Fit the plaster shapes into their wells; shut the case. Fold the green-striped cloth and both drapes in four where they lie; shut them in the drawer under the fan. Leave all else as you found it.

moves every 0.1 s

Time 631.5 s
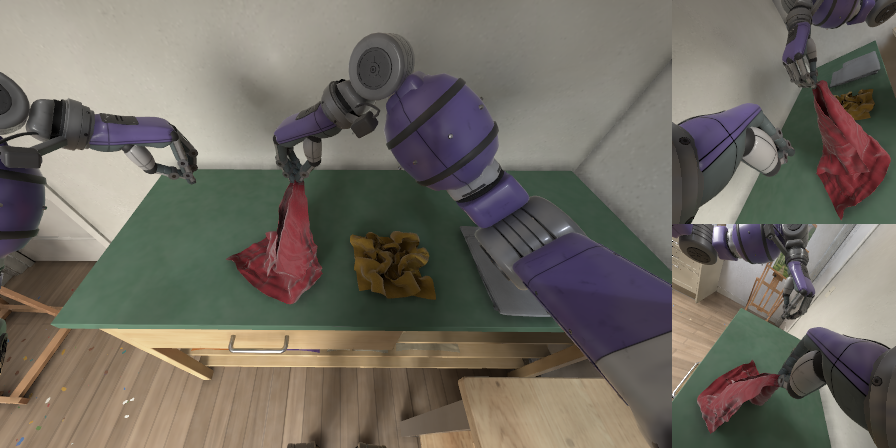C549 R485572339489599503403489523000t514546621i516558625m504550622r487551622e563565297 L434572340517598514423522440000t514450617i523450626m504449624r488449622e397573262 E500549

Lt497509502i502494501
Lt498507501i503492502m500497501
R500498500 L500502499t497507501i503491502r500499500
R499495500500500501500 L499504498501500499500t497510502i503493501m500495501r500497500
R498491501500500502500 L499507496502500498500t496512503i501494501m500495502r500494500
R498488501501501502500 L499510494502500497500t499509503i500492502m500496501r500493500
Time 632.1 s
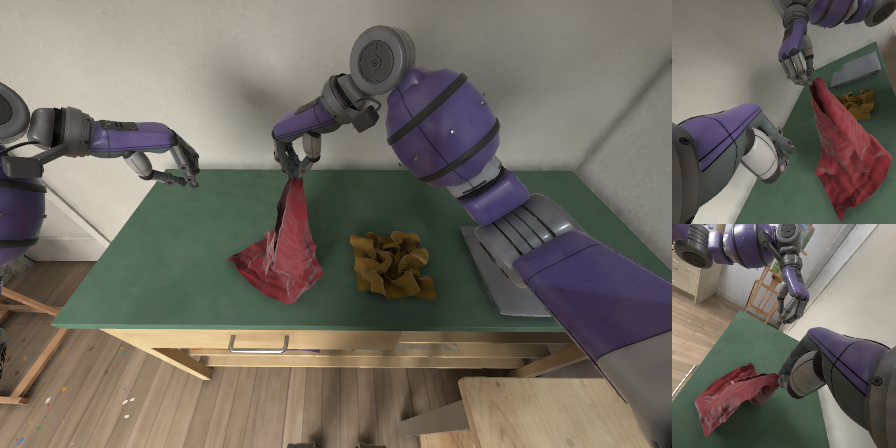C549 R484569340487599503404487524000t514546621i516558625m504550622r487551622e563565297 L433574339519597516423525441001t511461619i525446627m504444625r488445622e397575260 E500549

R498487501501501502500 L499512494502500497500t501507503i500490502m500496501r500494500
R498487501501500503500 L499512494502500497500t502503503i499492502m500498500r500497500
R498487501500500503500 L499512493502500497500t502504503i499496500m500497500r500496500
R498487501500501503500 L499512493502500497500t502501502i499500499m500499500r500499500
R498486501501501502500 L499512493502500497500t501503501i499496499m500496500r500496500
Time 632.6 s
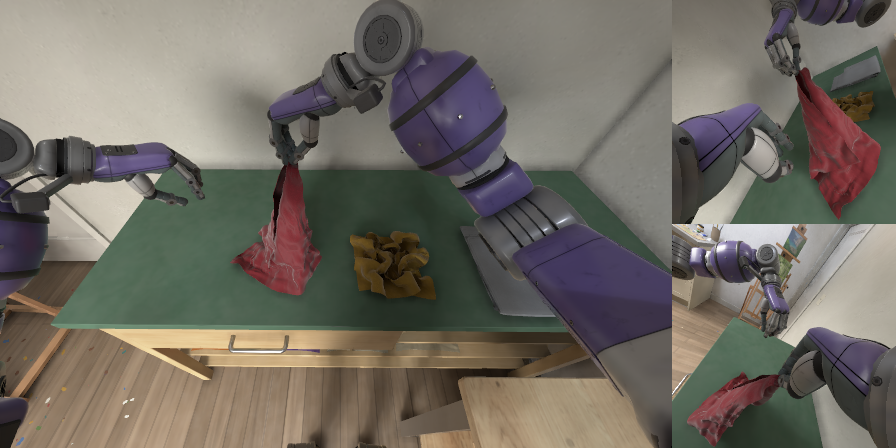C549 R483562340483598504405482525000t514546621i516558625m504550622r487551622e563562298 L433581335525595519425531442013t513468623i524439628m504440626r488439622e398580253 E500549

R498487501501500502500 L499511494503500497500t501500501i498499499m500499500r500499500
R498486501501500503500 L499512494503500497500t501504501i498496499m500496500r500496500
R498487502501501503500 L499513494502500497500t501501501i499501499m500499500r500499500
R498486501501501503500 L499512494502500497500t501504500i499496499m500495500r500495500
R498486501e502492503 L498512493502500497500t501500501i499500499m500499500r500499500
